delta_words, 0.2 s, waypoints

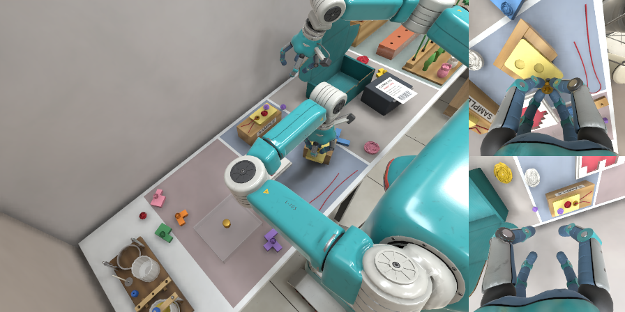R 118 571 709, -29 94 17, -90 -32 29, 52, tips 0 -33 123, 33 0 123, 0 33 123, -33 0 123. L 169 728 499, 0 100 0, 88 0 -48, 14, tips 0 15 123, 14 0 123, 0 -13 123, -14 0 123. Base. Camera 822, -10 82 56, 99 12 0

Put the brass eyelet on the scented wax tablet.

R left 19 down 92 away 30 tipaway 7 ccw 5 tipright 6 open 1t500500500i500500499m500500499r500500499 L right 0 tipaway 0 close 14t500495498i491500496m500508496r508500497 B500500500
